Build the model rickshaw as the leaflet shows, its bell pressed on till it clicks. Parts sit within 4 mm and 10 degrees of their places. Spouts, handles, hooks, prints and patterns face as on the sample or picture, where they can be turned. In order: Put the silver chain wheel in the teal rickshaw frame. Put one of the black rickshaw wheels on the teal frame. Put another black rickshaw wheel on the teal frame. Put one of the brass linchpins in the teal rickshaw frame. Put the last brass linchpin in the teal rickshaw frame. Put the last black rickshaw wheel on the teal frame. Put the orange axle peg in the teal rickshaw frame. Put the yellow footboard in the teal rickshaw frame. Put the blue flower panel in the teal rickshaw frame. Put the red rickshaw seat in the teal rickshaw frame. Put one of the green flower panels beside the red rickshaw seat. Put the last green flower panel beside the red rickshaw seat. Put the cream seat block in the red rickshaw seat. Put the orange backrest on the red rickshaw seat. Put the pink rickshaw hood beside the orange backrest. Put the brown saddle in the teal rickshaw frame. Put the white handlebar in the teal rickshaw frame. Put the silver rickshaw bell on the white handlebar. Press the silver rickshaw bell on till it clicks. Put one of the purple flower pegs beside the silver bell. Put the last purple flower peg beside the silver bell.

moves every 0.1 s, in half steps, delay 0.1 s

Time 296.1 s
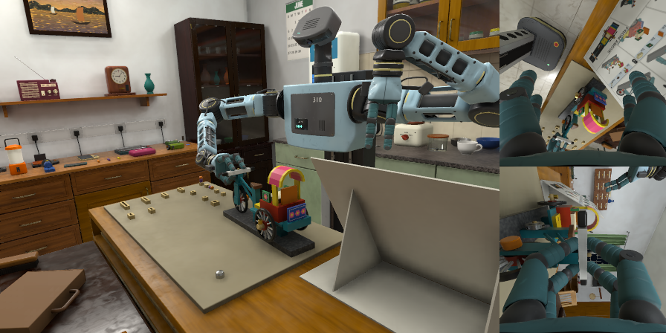C513 R489557489554500416500400500005t519490630i519511630m481511630r481490630e459516601 L574527430492600504463501407111t519566631i519434631m481434631r481566631e643511438

hold
Rt500506498i500488495m500488495r500511496
Rt500501500i500501500m500499500r500500499
Rt500498500i500502500m500502500r500498500
Rt500496500i500504500m500504500r500497500
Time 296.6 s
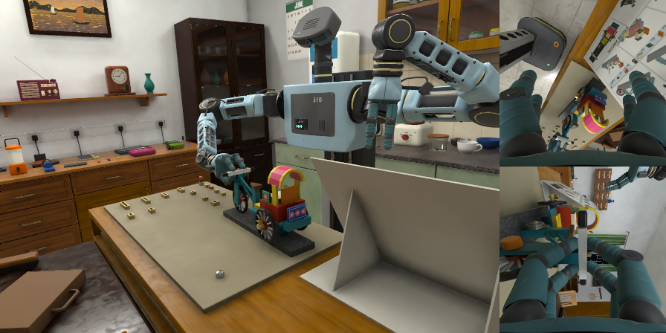C513 R489557489554500416500400500007t519489631i519512631m481512631r481488631e459516601 L574527430492600504463501407111t519566631i519434631m481434631r481566631e643511438

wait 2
Rt500498500r500498500
Ri500501500m500501500r500498500
Ri500501500m500501500r500498500
Rt500499500i500501500m500501500r500498500
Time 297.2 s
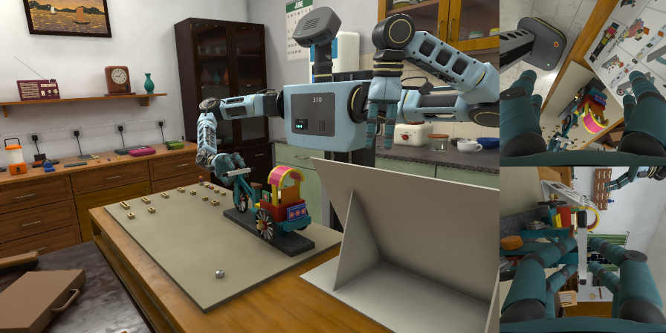C513 R489557489554500416500400500015t519484631i519515631m481515631r481485631e459516601 L574527430492600504463501407111t519566631i519434631m481434631r481566631e643511438

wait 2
R490500520 L484488511498494500500t500488500i500512500m500512500r500488500
R479500539500500502500t500496500i500504500m500504500r500496500 L465476521498486500500
R468500555501500514500 L438464527496476501500t500488500i500511500m500512500
R464502564503500528500e523484563 L414460527496470503500t500489500i500510499m500511500r500491499
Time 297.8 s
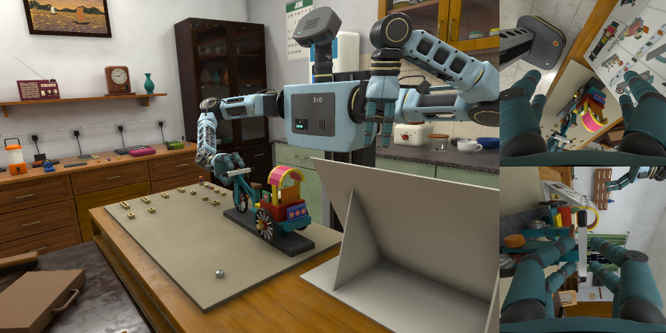C513 R487557491554500416500400500018t519483631i519517631m481517631r481483631e460516603 L572526431492600503465500406098t519557631i519442632m481442631r481558632e641510436

R465506570507496544500e531486575 L389466514495464503500t500488500i500510499m500512500r500490499
R466510574509494557500e536488577 L373476499495460505500t500489500i500510500m500511500r500489500
R466514578511490565500e544490579 L362486482493456505500t500489500i500511500m500511500r500489500
R467516580514486571500e545494575 L358494471493454507500t500488500i500512500m500511500r500488500
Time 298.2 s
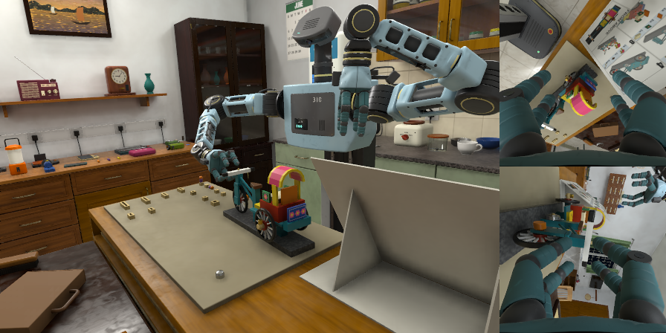C513 R482558502553513416520402497024t519479631i519520631m481520631r481480631e464513614 L556520433491600499483497401073t519543631i519454631m481455631r481547631e628502429

R468520584514482573500 L357500467493454507500t500488500i500511500m500511500r500489500
R468522584516478572500 L358504463494454509500t500488500i500512500m500512500r500488500
R470522583516476570500 L362518462492454510500t500495500i500512500m500512500r500488500
R470522583518472570500 L368534459492454510500t500495500i500506500m500505500r500489500e398484500
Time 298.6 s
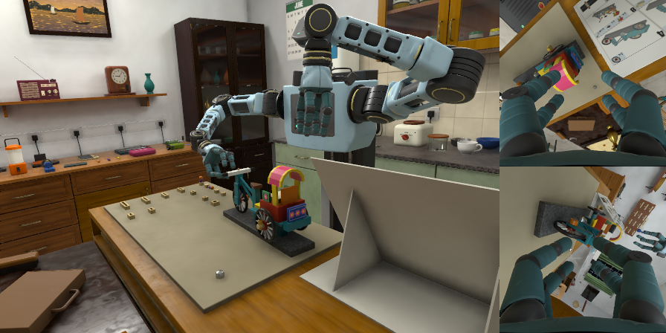C513 R477562515550539423556417494025t519479631i519520631m481520631r481480631e472513626 L533519428490599494508495401046t519529631i519466631m481467631r481534631e608495425

R472522583517468568500 L379560457492456512500i500506500m500506500r500495500e411498501
R470524583519464566500 L391582456492456512500t500497499i500503499m500504499r500498499e423508503
R472524583521462563500 L408600457493456514500t500494499i500510498m500510498r500492498
R472524583522460561500 L418612457493454514500t500499500i500502500m500501500r500498500
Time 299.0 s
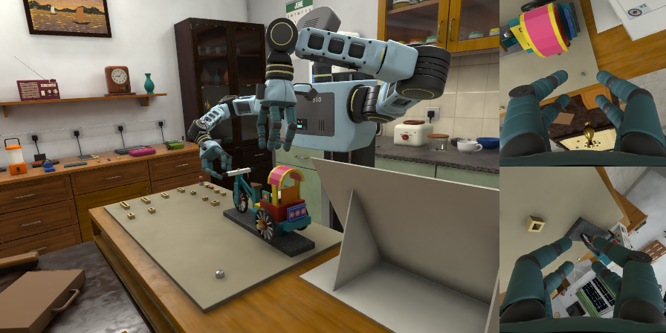C513 R471566529542563435583444499025t519479631i519520631m481520631r481480631e479514633 L512527421488598488533492406034t519524631i519474631m481475631r481526631e593494425

R472522583524456558500 L424620458494454513500
R471522581527454556500 L427622459494456513500
R471524581529450553500 L427624459495456515500
R473524581530448551500 L429624459493456516500
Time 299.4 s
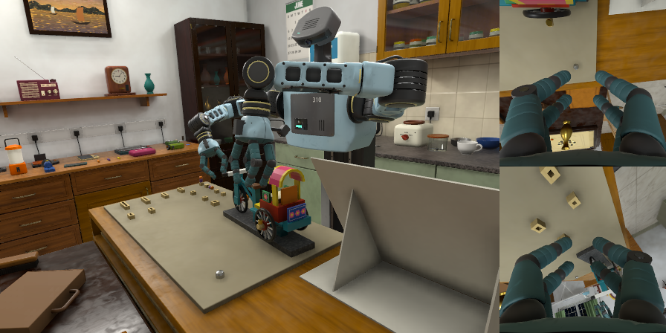C513 R466570542531582452595473515025t519479631i519520631m481520631r481480631e483516637 L498545415486597482556493418029t519523631i519477631m481477631r481523631e583499425

R473524581532448547500 L431620459493458516500
R473526581533448542500 L435614462495460515500
R476528574532448539500 L442604467495464515500
R479530567531452533500 L453594470496468513500
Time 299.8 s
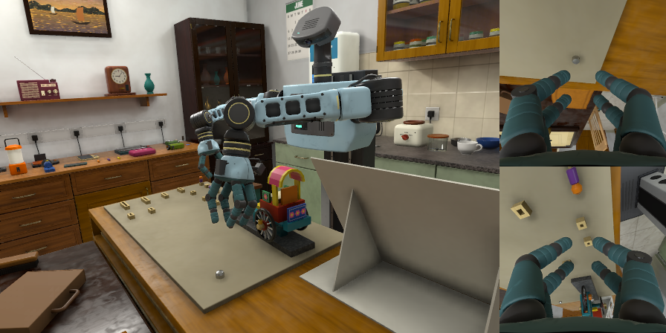C513 R461575556518595473592494539025t519479631i519520631m481520631r481480631e486516639 L486565408484596476574495433030t519523631i519477631m481476631r481523631e572507428

R487536549525462524500 L469580476496476511500
R494538530520474517500 L482566481498484509500
R499530515512484510500 L493542487
L499522494
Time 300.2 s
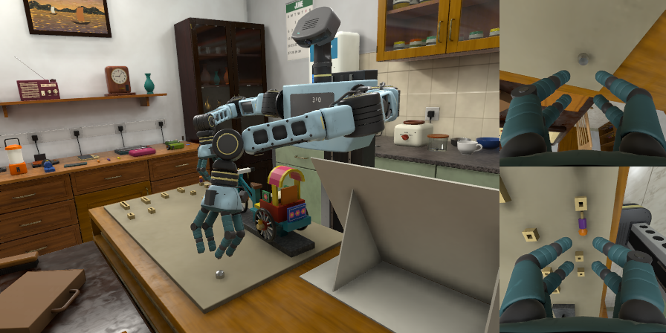C513 R458581565507599490581500558025t519479631i519520631m481520631r481480631e486516639 L479578404482594472584499445030t519523631i519477631m481476631r481523631e564514432

hold
L504502499
hold
hold
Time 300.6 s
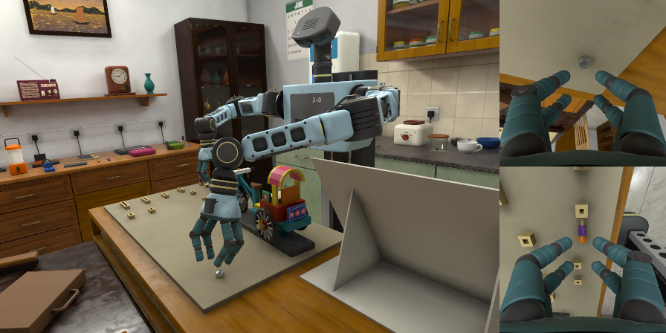C513 R458583566505600493579500561025t519479631i519520631m481520631r481480631e486516639 L479581403482594471585500447030t519523631i519477631m481476631r481523631e563516432

hold
hold
R504498497 L504498497
hold
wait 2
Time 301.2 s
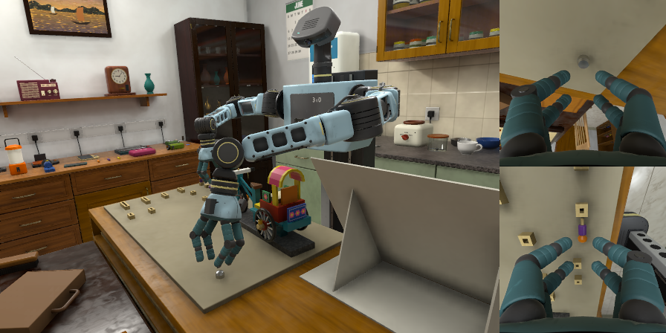C513 R458583565505600493579500561025t519479631i519520631m481520631r481480631e485516639 L479581403482594471585500447030t519523631i519477631m481476631r481523631e564516432

hold
L504514497
L503526495500500498500
L501536496
L499538496
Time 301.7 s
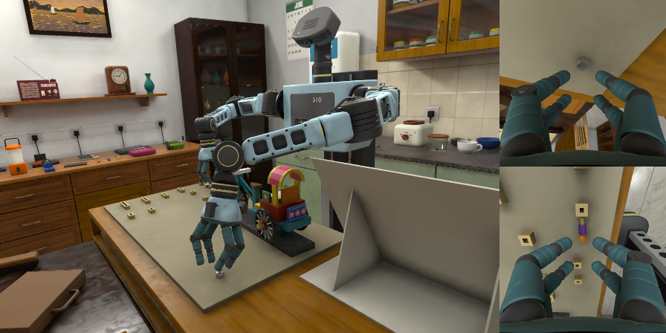C513 R458583565505600493579500561025t519479631i519520631m481520631r481480631e485516639 L479584402482594471585500447030t519523631i519477631m481476631r481523631e563517433

L501532496
L501524496
hold
hold
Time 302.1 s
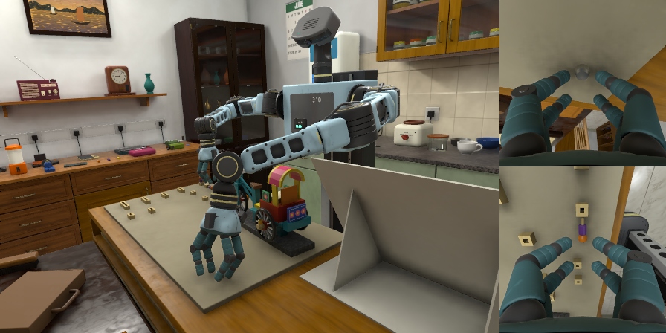C513 R458583565505600493579500561025t519479631i519520631m481520631r481480631e485516639 L479589402483594471585499447030t519523631i519477631m481476631r481523631e561519434

hold
Lt500495500i500505500m500506500r500495500
hold
Lt500495500i500505500r500495500
Lt500495500i500506500m500506500r500495500
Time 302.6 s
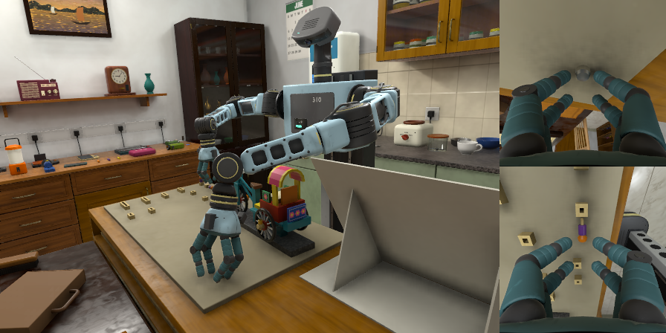C513 R458583566505600493579500561025t519479631i519520631m481520631r481480631e485516639 L478589402482594471585500447025t519520631i519478631m481480631r481520631e561520434

Lt500495500m500506500r500495500
Lt500495500i500506500m500506500r500495500
Lt500495500i500507499m500506500r500495500
Lt500495500i500508499m500506500r500495500
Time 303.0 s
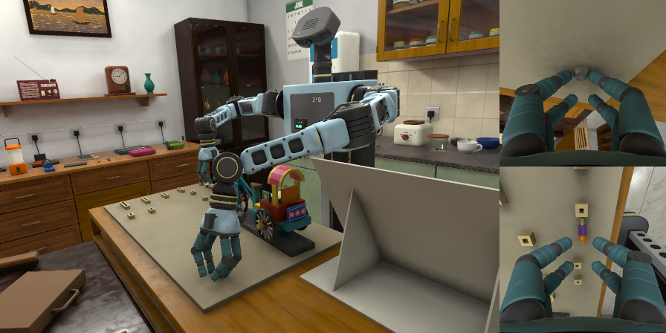C513 R458583566505600493579500561025t519479631i519520631m481520631r481480631e485516639 L478589402482594471585500447019t519514631i519479632m481486631r481515631e561520434

Lt500495500m500506500r500495500
Lt500500499i500503499m500506500r500495500
Lm500505500r500495500
Lr500495500
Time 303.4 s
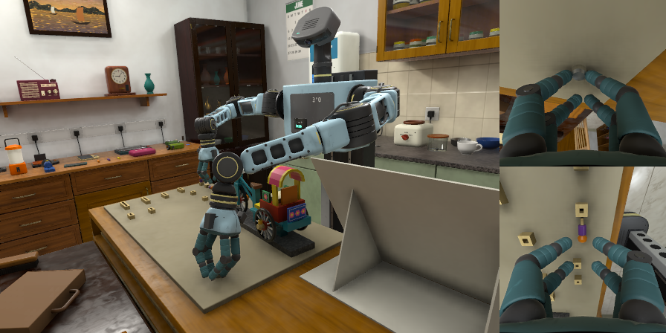C513 R458583566505600493579500561025t519479631i519520631m481520631r481480631e485516639 L478589402482594471585500447015t519511632i519479632m481493631r481509631e561520434

Lt500495499i500509498m500505498r500496498
Lt500491498i500514496m500509495r500491495
Lt500490497i500518494m500513493r500488493
Lt500494498i500515495m500509495r500492496
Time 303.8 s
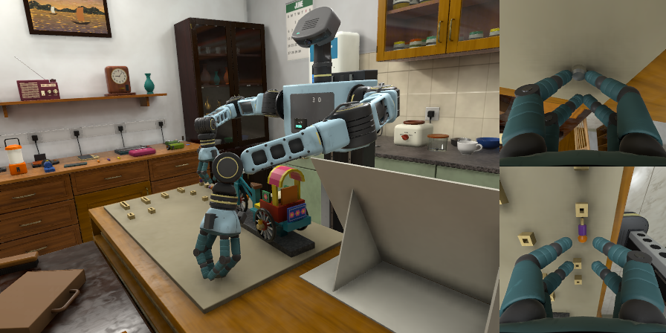C513 R458583566505600493579500561025t519479631i519520631m481520631r481480631e485516639 L478589402482594471585500447013t519509631i519479632m481495631r481507631e561520434

Lt500496498i500512496m500507496r500494497
Lt500495498
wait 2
L504494499i500511497
L504486499
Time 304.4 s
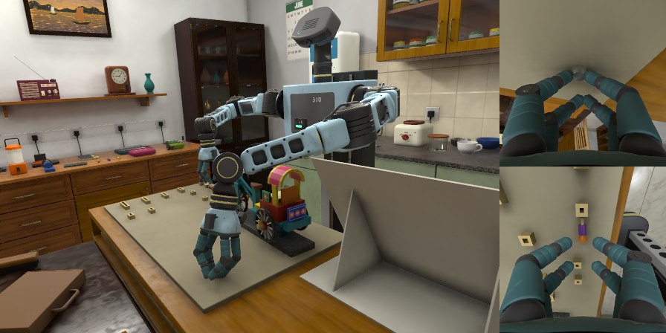C513 R458583566505600493579500561025t519479631i519520631m481520631r481480631e485516639 L478589402482594471585499447012t518509631i519481631m481495630r481507631e561520434

L504472499
L502460500t500495499i500509498m500505498r500495498
L502466502t500496499i500507498m500503499r500497499
L502478502
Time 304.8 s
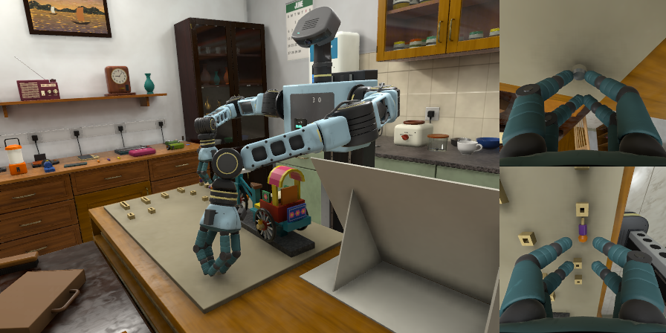C513 R458583565505600493579500561025t519479631i519520631m481520631r481480631e485516639 L479586402482594471585499447012t518510631i519481632m481495630r481507631e562518433

hold
Lm500504498
hold
hold
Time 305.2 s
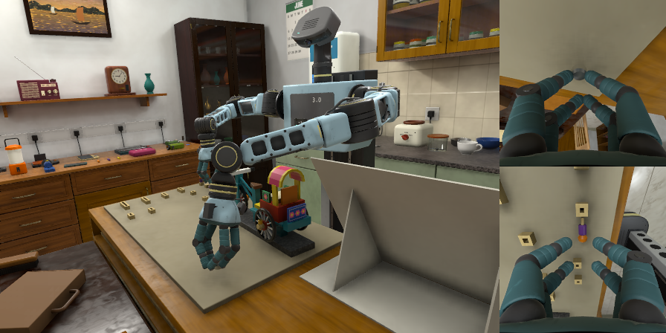C513 R458583565505600493579500561025t519479631i519520631m481520631r481480631e485516639 L478583402483594471585499447013t518510631i519481632m481495631r481508631e562517433

L505484513500504500500
L506470529500508500500
Re498500500 L509456555500516500500e522468486
L512448581502522498500
L514444603502528498500
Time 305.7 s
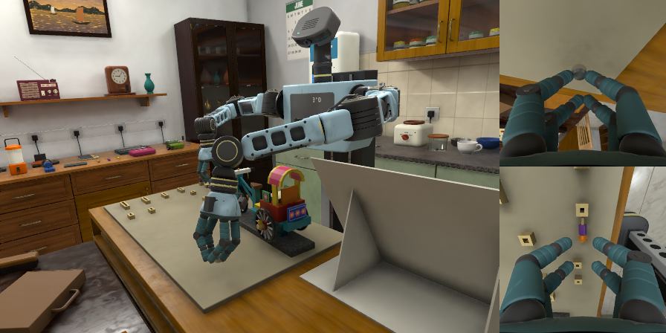C513 R458583565505600493579500561025t519479631i519520631m481520631r481480631e485516639 L479580406481594471582499443013t518510631i519481632m481495631r481508631e564515432

L515442619504532497500
L515438628504534497500t500495498i500508498m500505498r500495498
L516438631502536498500t500494497i500509497m500506497r500494497
L516438633502536498500i500510497m500507497
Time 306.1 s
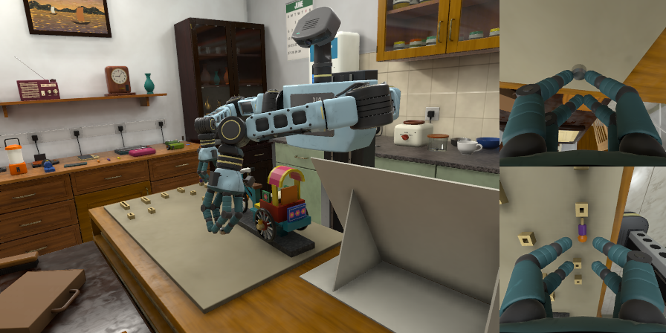C513 R458583565505600493579500561025t519479631i519520631m481520631r481480631e485516639 L480570423478594475572499431013t518510631i519481632m481495631r481507631e569509429

L517436635502536498500t500494497i500511497r500493497
L517436635502536498500
L517436635502536498500
L516436633502536500500
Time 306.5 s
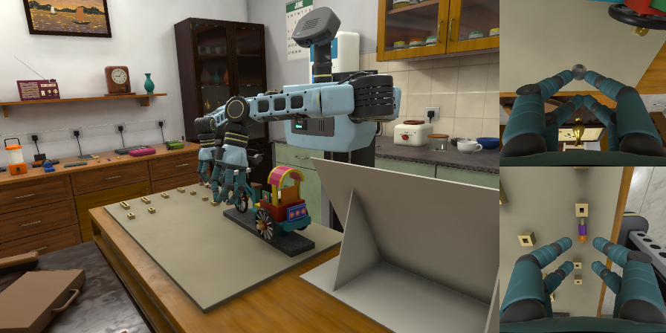C513 R458583565505600493579500561025t519479631i519520631m481520631r481480631e485516639 L482560445474595480557498418012t518509631i519481632m481495631r481507630e569504430

L516438633500536500500e474464522
L515440629500536500500e469462527
L515444626500534500500
L514452613500530500500
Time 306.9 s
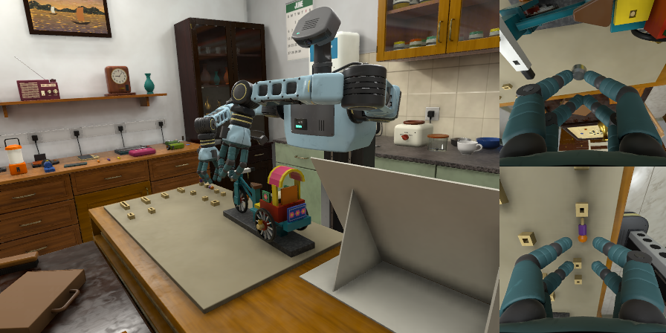C513 R458583565505600493579500561025t519479631i519520631m481520631r481480631e485516639 L484550466471594485540498408012t518509631i519481632m481495631r481507630e565498433

L513462599500526500500
L510486573500520502500
L507508547500514502500
L505516524t500496498i500508497m500504498r500496498
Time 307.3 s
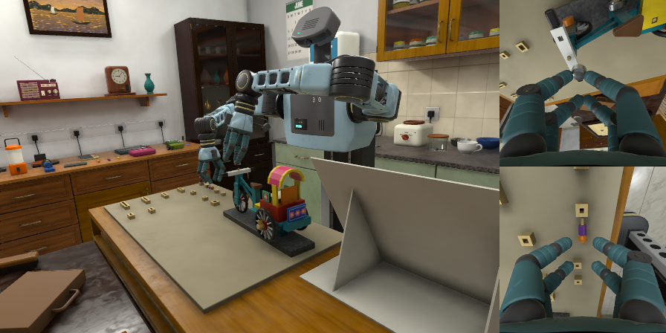C513 R458583566505600493579500561025t519479631i519520631m481520631r481480631e485516638 L486544483469594489526497403012t518509631i519481632m481495631r481507630e560494437

Lt500497499i500507498r500497499
hold
Lt500496499
hold
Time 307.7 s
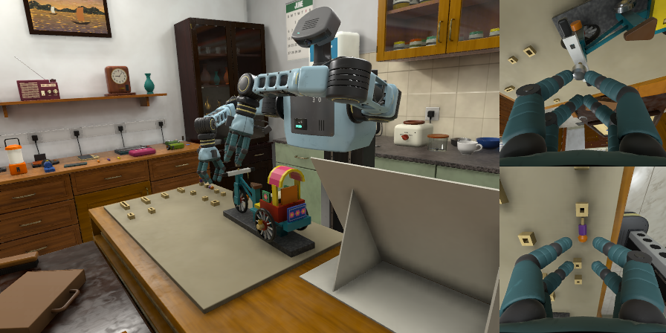C513 R458583565505600493579500561025t519479631i519520631m481520631r481480631e485516638 L486546486468594490522498403013t518510631i519481632m481495631r481508631e559495438

hold
L504502499
L504506497500502502500
L504510497
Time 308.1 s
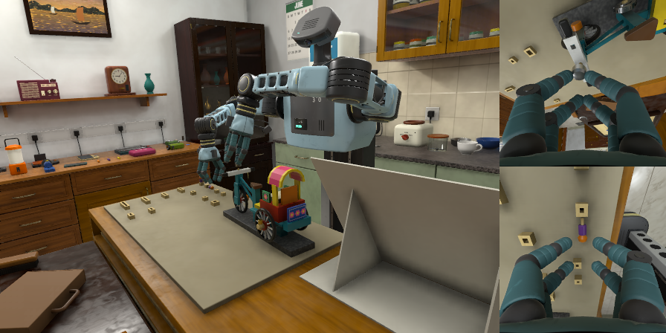C513 R458583566505600493579500561025t519479631i519520631m481520631r481480631e485516638 L486546486468594490522498403013t518510631i519481632m481495631r481508631e559495438

L504512497
L504512497
L504512499
L502510500
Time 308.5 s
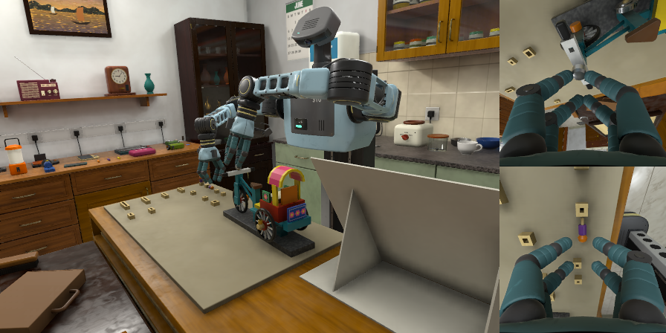C513 R458583565505600493579500561025t519479631i519520631m481520631r481480631e485516638 L486548485467594491522498402013t518510631i519481632m481495631r481508631e559496437

hold
hold
hold
Lt500498499i500504499m500502499r500498499
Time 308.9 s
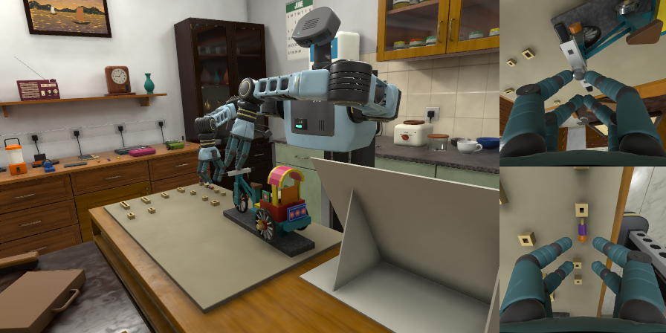C513 R458583566505600493579500561025t519479631i519520631m481520631r481480631e485516638 L486549485467594491522498402013t518510631i519480632m481495631r481508631e559497437

Lt501500500i500501500m500499500r500499500
Lt500502500i500498500m500498500r500502500
Lt500504500i500496500m500496500r500505500
L504498499t500511500i500490499m500487500r500512500
Lt500515500i500488499m500483500r500515500
Lt500510500i500494499
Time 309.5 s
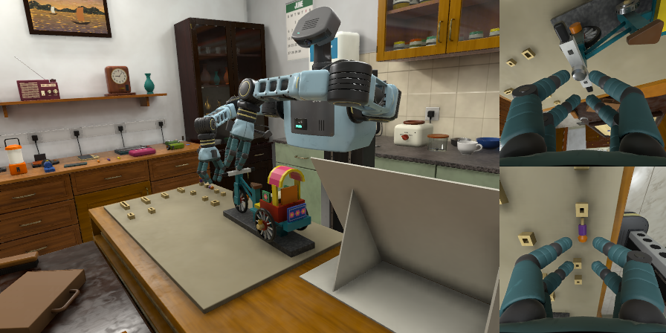C513 R458583565505600493579500561025t519479631i519520631m481520631r481480631e485516638 L486550485467594491521498402027t519518631i519474632m481487631r481515631e559497437

Li500502500
Li500506500
L502496500
L502490500
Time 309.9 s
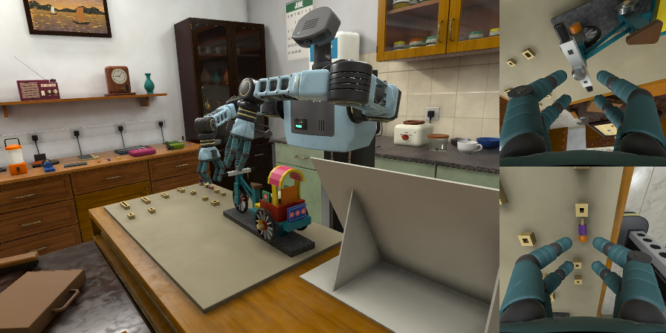C513 R458583565505600493579500561025t519479631i519520631m481520631r481480631e485516638 L486549485467594491522498402035t519525631i519473631m481476631r481524631e559497437

L502484500
L502482500
L502484502t500495500i500506500m500504500r500496500
L501488506
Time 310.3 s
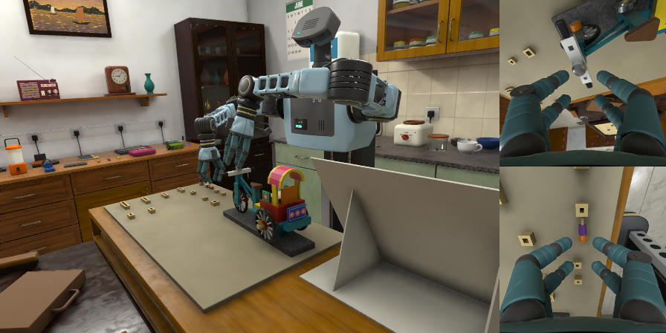C513 R458583565505600493579500561025t519479631i519520631m481520631r481480631e485516638 L486547485467594491522498402033t519525631i519475631m481476631r481524631e559496437

L500494508t500495500i500506500m500504500r500496500
Lt500495500i500506500m500504500r500496500
Lt500495500i500506500m500504500r500496500
Lt500495500i500506500m500504500r500496500
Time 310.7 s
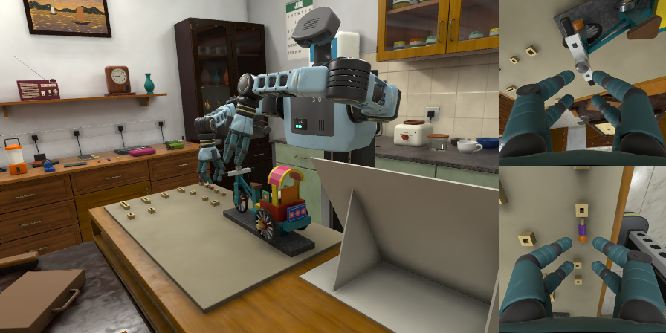C513 R458583566505600493579500561025t519479631i519520631m481520631r481480631e485516638 L486546486467594491522498402019t519518631i519483631m481481631r481519631e559495438

Lt500495500i500506500m500504500r500496500
Lt500495500i500506500m500504500r500496500
Lt500495500i500506500m500504501r500496501
Lt500495500i500506500m500504501r500496501
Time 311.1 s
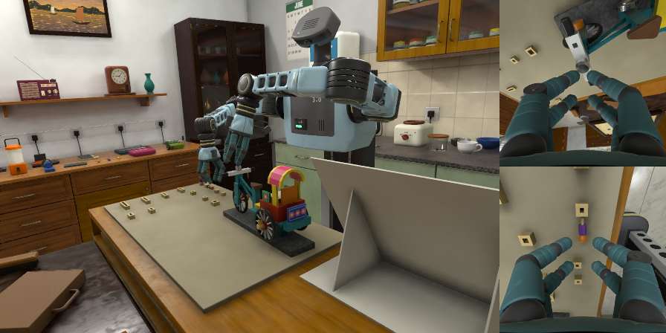C513 R458583565505600493579500561025t519479631i519520631m481520631r481480631e485516638 L486546486467594491522498402006t519512631i519489631m481485631r481515631e559495438

Lt500495500i500506500m500505500r500495500
Lt500494500m500506500r500494500
Lt500496500m500506500r500494500
L502502500i500502499m500505500r500494500
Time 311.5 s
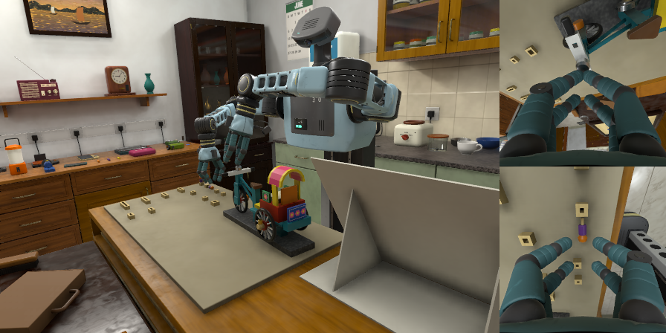C513 R458583565505600493579500561025t519479631i519520631m481520631r481480631e485516638 L486546486467594491522498402000t519507632i519494632m481491631r481509631e559495438

L502506500t500496499i500505498m500503499r500497499
L502508500t500495498i500507497m500504498r500496498
L504510499t500492497i500513495m500508496r500492496
Lt500492496m500508496r500492496
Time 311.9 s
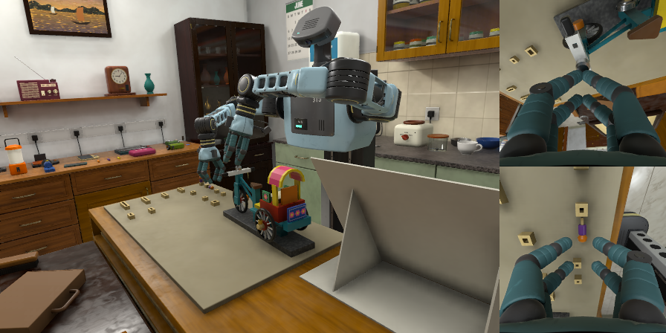C513 R458583566505600493579500561025t519479631i519520631m481520631r481480631e485516638 L486547486467594491522498402000t519506632i519493632m481493631r481506631e559495438

L502508498
L501512496
L501516496
L502520498
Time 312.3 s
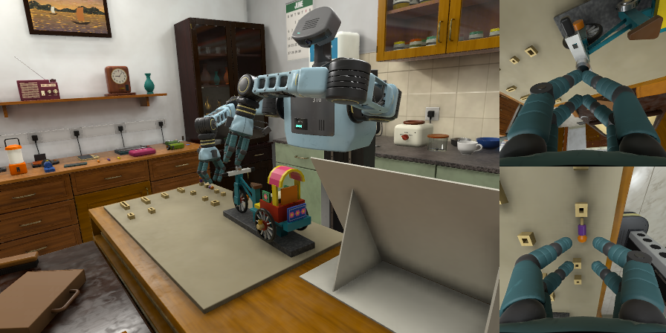C513 R458583566505600493579500561025t519479631i519520631m481520631r481480631e485516638 L486547486467594491521498402000t518506631i519493633m481494631r481506631e559496438

L502522498
L502528498
L502532498
L502536498
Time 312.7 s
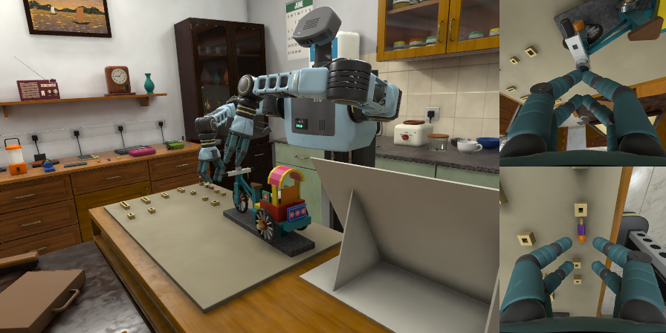C513 R458583566505600493579500561025t519479631i519520631m481520631r481480631e485516638 L486547486467594491522498402000t518506631i519493633m481494631r481506631e559496438

L500500498
hold
hold
hold
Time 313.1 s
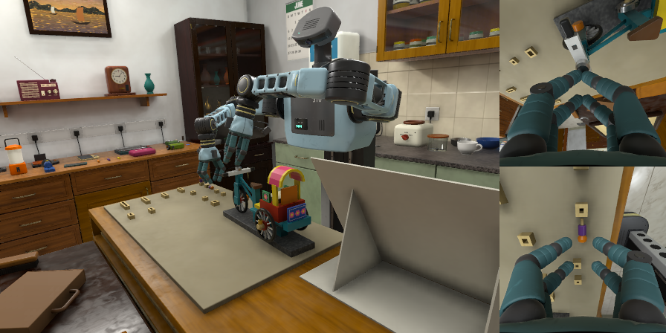C513 R458583566505600493579500561025t519479631i519520631m481520631r481480631e485516638 L486547486468594491521498402000t518505631i519492633m481494631r481506631e558496438

L504502499500500502500
hold
L502500498
L502490498
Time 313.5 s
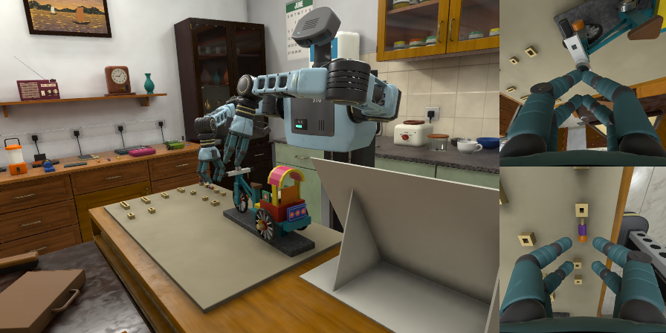C513 R458583566505600493579500561025t519479631i519520631m481520631r481480631e485516638 L486547486467594491521498402000t518505631i519493633m481494631r481506631e558496438

L502482498
L504480497i500511494
L504486499t500493497i500512493m500509496r500491496
Lt500492496i500514492m500510495r500490495
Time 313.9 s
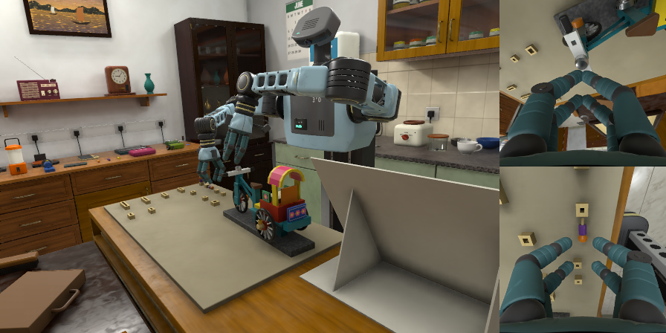C513 R458583565505600493579500561025t519479631i519520631m481520631r481480631e485516638 L485545486467594491521498402000t519505631i519494633m481494631r481506631e559495438

Lt500491496i500515492m500511494r500489494
Lt500490496i500516492m500512494r500488494
Lt500490495i500517491m500513493r500487493
R502506500 L507492496500502500500t500495498i500511495m500508497r500492497
R502520500 L515476491t500522505i500483504m500481505r500519505
R502532500 L533466479500506498500t500551504i500450503m500451504r500550504
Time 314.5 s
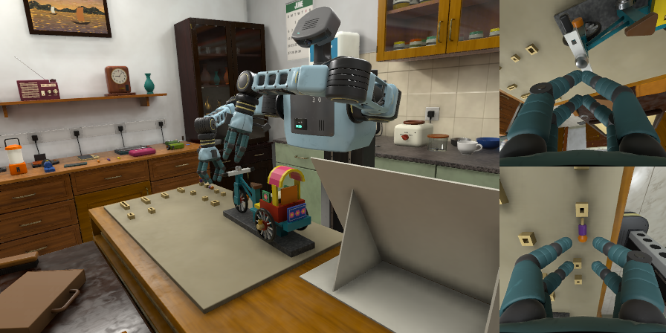C513 R458583565505600493579500561025t519479631i519520631m481520631r481480631e485516638 L486544486467594491521498402000t519505631i519494632m481494630r481506630e559495438

R504536499 L560466464499510494500t500556500i500440499m500443500r500559500
R504534499 L587474446498516492500t500542495m500454496r500546496
R504526499 L607482432498520490500i500476494
R504518499t500504500i500496500m500496500r500505500 L619486423498522488500
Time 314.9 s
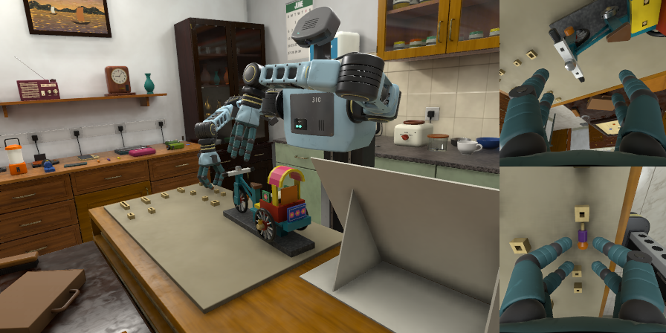C513 R458588565506600493579500561025t519479631i519520631m481520631r481480631e484516638 L493539481469595492517497401101t519559634i519442635m481444634r481557634e566494433

L627488420497522486500t500501499i500497498m500497498r500503498
Rt500504500i500496500m500496500 L629488420497524486500m500499499r500501499
Rt500505500i500496500m500496500r500505500 L629490421499524486500
Ri500496500m500496500r500505500 L627490422499524486500e644522486
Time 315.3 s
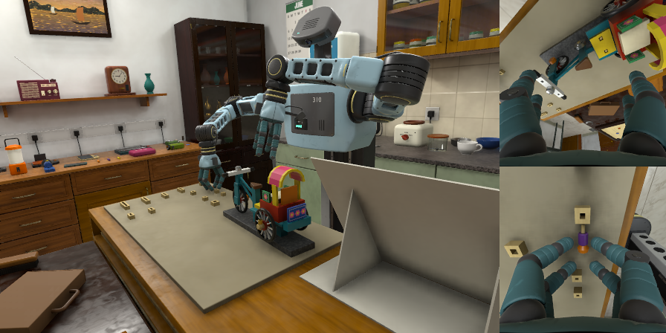C513 R458590565505600493579500561020t519481631i519517631m481517631r481484631e484515637 L512537469473596495504496400111t519566631i519434631m481434631r481566631e586496425

Rt500505500i500496500m500496500 L627490422499524486500
Rt500506499i500496500m500496500r500505500 L627490422500524488500
Rt500506499i500496500m500496500r500505500 L629490421500524488500
Rt500507499i500496500m500496500r500505500 L629490421500524488500
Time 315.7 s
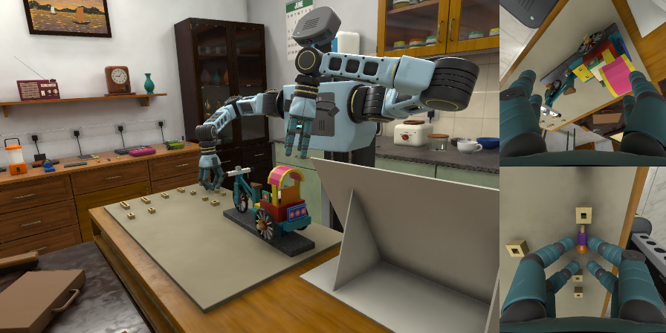C513 R458590565504600493579501561014t519483632i519513631m481512631r481489631e484515637 L532536456479598498490496401111t519566631i519434631m481434631r481566631e610501424

Ri500496500m500496500r500505500 L629490421499524486500
Rt500501499i500501500m500496500r500504500 L625490422500524488500
Rt500501499i500501500m500496500 L622490425502522487500
Rt500503499i500498499m500499500r500501499 L613490431502520489500
